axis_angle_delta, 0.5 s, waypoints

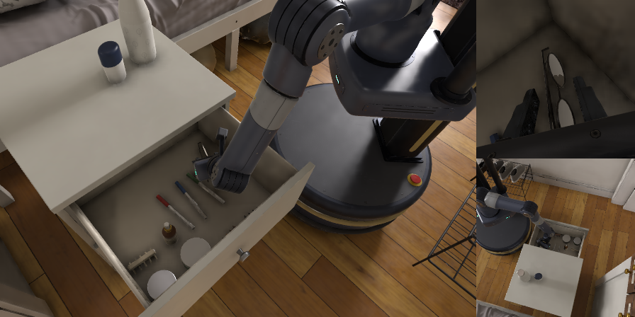R 493 190 41, 28 -65 -71, -92 -39 0, 45. Camera 450 679 784, -5 -56 -83, -100 -1 7

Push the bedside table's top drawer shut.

position: -1.9 10.1 17.6; rotation: 0.52 -0.47 0.72 13.9
